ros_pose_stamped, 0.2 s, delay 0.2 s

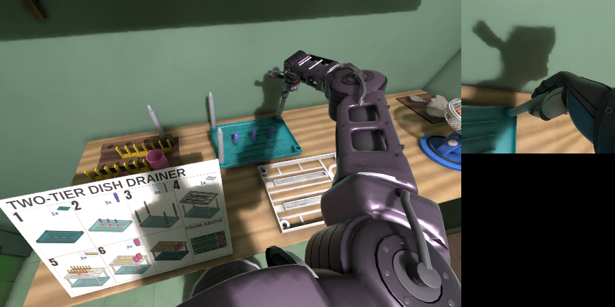R 604 -526 144, -1 -1 -100, 70 -72 0, 12, tips 11 26 105, 20 51 105, 4 51 105, -8 36 47, -18 35 43. Base. Camera 118 -35 564, 56 -27 -78, -43 -90 0
pose: {position: {x: 0.6039, y: -0.5264, z: 0.1436}, orientation: {x: 0.926, y: 0.376, z: -0.008, w: 0.005}}
gripper: {position: 0.0124}
thumb: {thumb_x: 0.0115, thumb_y: 0.0258, thumb_z: 0.1046}
index: {index_x: 0.0196, index_y: 0.0507, index_z: 0.1049}
middle: {middle_x: 0.0043, middle_y: 0.0510, middle_z: 0.1052}
ring: {ring_x: -0.0080, ring_y: 0.0358, ring_z: 0.0473}
little: {little_x: -0.0184, little_y: 0.0355, little_z: 0.0426}
base: {forward: 0.0000, left: 0.0000, turn_left: 0.000}

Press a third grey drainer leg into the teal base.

pose: {position: {x: 0.6023, y: -0.5267, z: 0.1314}, orientation: {x: 0.927, y: 0.376, z: -0.010, w: 0.004}}
gripper: {position: 0.0000}
thumb: {thumb_x: 0.0124, thumb_y: 0.0403, thumb_z: 0.0993}
index: {index_x: 0.0187, index_y: 0.0435, index_z: 0.1023}
middle: {middle_x: 0.0044, middle_y: 0.0442, middle_z: 0.1023}
ring: {ring_x: -0.0082, ring_y: 0.0350, ring_z: 0.0479}
little: {little_x: -0.0180, little_y: 0.0351, little_z: 0.0426}
base: {forward: 0.0001, left: 0.0001, turn_left: 0.000}
